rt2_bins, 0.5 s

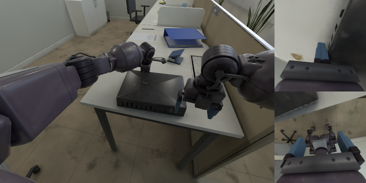R 554 -80 175, 0 0 -100, 0 -100 0, 94. L 881 167 48, 30 4 -95, -95 -12 -30, 0. Camera 263 25 499, 67 22 -71, 31 -95 0

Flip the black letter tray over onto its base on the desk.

0 128 128 128 128 128 128 0 77 140 128 125 147 159 255
